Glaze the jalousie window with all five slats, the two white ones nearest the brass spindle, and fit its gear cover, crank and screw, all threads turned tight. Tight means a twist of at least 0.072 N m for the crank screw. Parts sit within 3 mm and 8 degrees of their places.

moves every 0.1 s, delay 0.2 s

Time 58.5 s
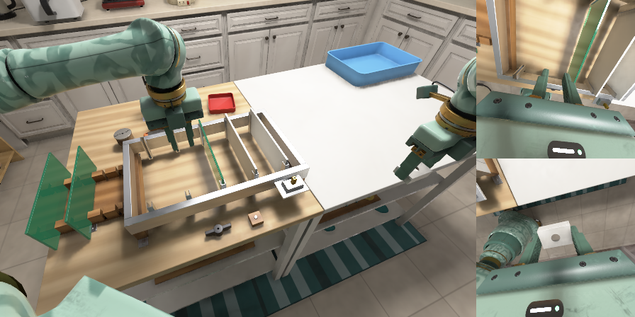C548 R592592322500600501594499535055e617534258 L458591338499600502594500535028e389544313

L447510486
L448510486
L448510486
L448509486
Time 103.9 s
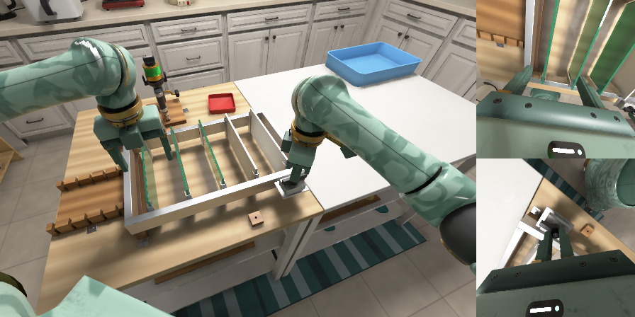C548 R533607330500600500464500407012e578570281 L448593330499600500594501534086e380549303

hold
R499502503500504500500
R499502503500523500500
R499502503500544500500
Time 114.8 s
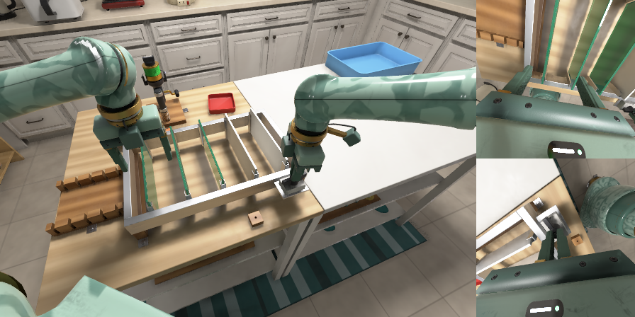C548 R534607330501600500504500400008e578528286 L448593329499600500594501534086e380549303

R497501503500499501510
R497501503500499501507
hold
R499502503
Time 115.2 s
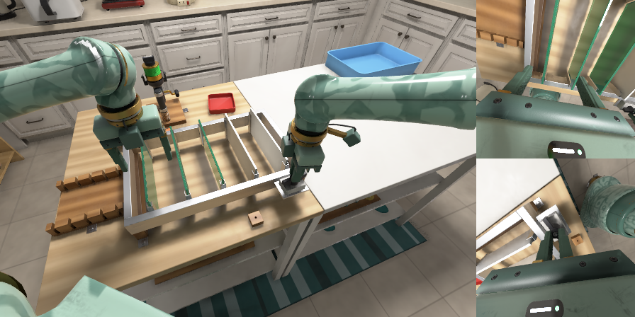C548 R533607330500600500504500400015e579528286 L448593329499600500594501534086e380549303

R500502503500487500500
R500502503500465500500
R499502503500450500500
R499502503500446500500
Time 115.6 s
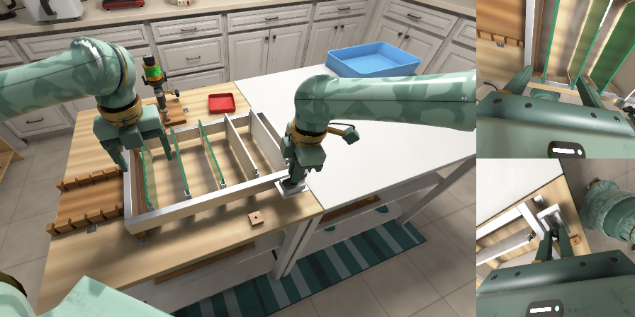C548 R533607330500600500529500404015e580530286 L448593329499600500594501534086e380549303

R500502503500445500500
R500502503500445500500
R500502503500445500500
R500502503501445500500
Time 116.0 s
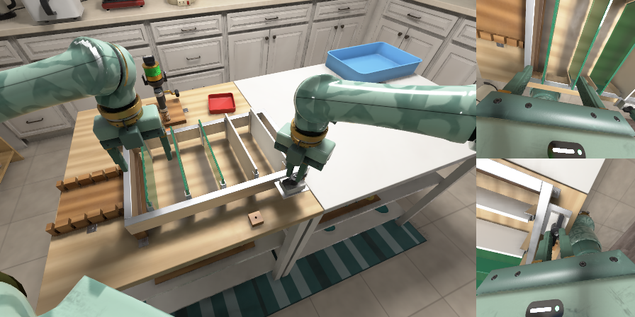C548 R533607330500600499594500467015e582537286 L448593329499600500594501534086e380549303

R500502503501445500500
R500502503500445499500
R499502503500445499500
R499502503500445500500
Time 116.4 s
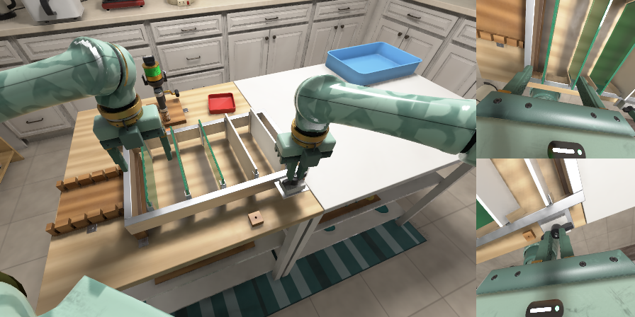C548 R533607330500600500592500538015e583543285 L448593329499600500594501534086e380549303

R499502503500445500500
R499502503500445500500
R499502503500445500500
R499502503500445500500
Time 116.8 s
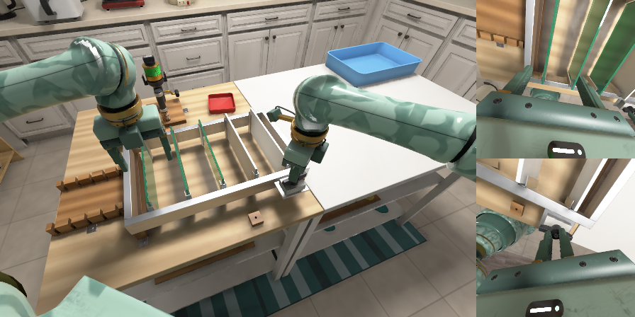C548 R533607330500600500533500594015e583549284 L448593329499600500594501534086e380549303

R500502503500445500500
R500502503500445500500
R499502503500445500500
R499502503500445500500
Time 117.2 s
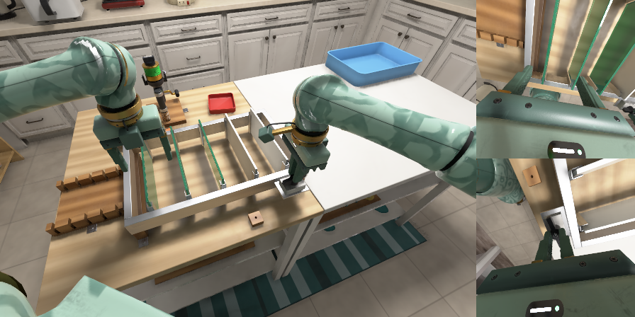C548 R533607330500600500453500588015e583554284 L448593329499600500594501534086e380549303

R499502503500445500500
R500502503500445500500e512516490
R500503503500444500500
R499503503501445500500
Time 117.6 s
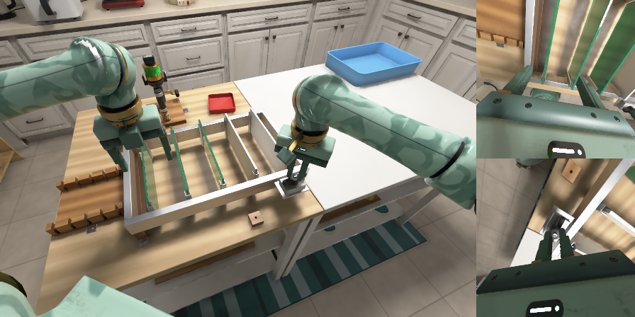C548 R533607330500600499401500513015e582560283 L448593329499600500594501534086e380549303

R499502503500445500500
R499502503500445500500
R499503503500445500500
R499502503500445500500e508516490
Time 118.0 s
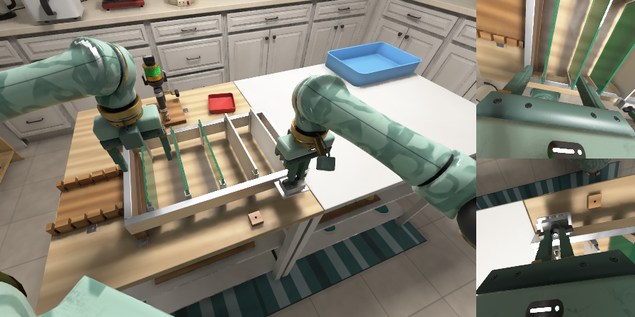C548 R533607330500600500417500444015e580565282 L448593329499600500594501534086e380549303

R499502503500457500500
R499503503500480500500
R499502503500495500500
hold
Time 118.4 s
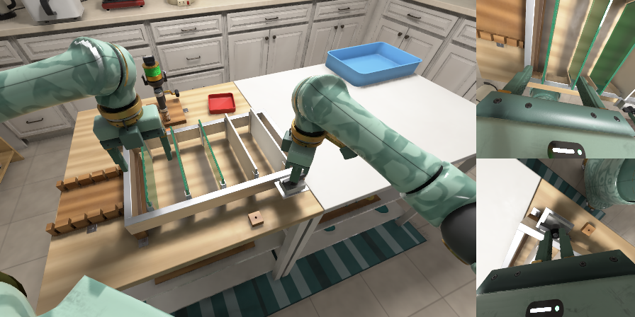C548 R533607330500600500464500407015e578570281 L448593329499600500594501534086e380549303

hold
R499502503500500500485
hold
hold
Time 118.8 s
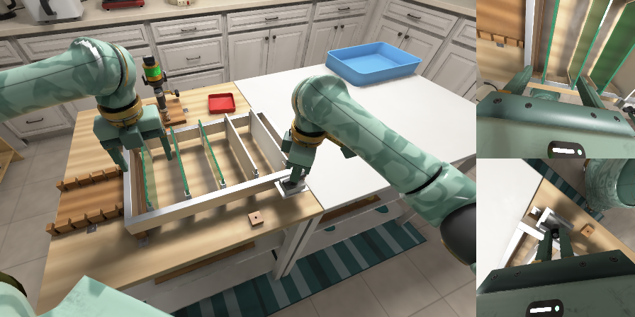C548 R533607330500600500464500407008e578570281 L448593329499600500594501534086e380549303

hold
R499502503500504500500
R499502503500524500500
R499502503500544500500
R499502503500553500500
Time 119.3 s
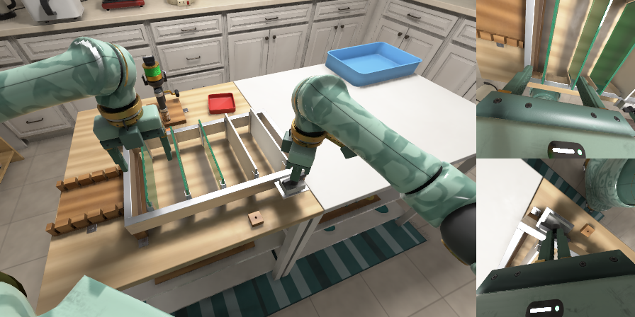C548 R533607330500600500450500414008e578569281 L448593329499600500594501534086e380549303

R499502503500555500500
R499502503500555500500
R498502503500555500500e519491495
R498502503500555500500
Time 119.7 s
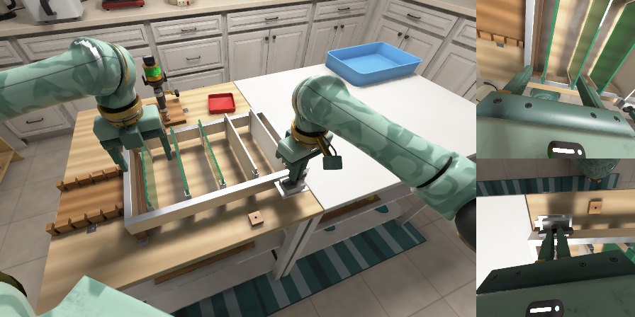C548 R533607330500600500405500467008e581563282 L448593329499600500594501534086e380549303

R498502503500556500500
R498502503500555500500
R498502503499555500500
R498502503500555500500
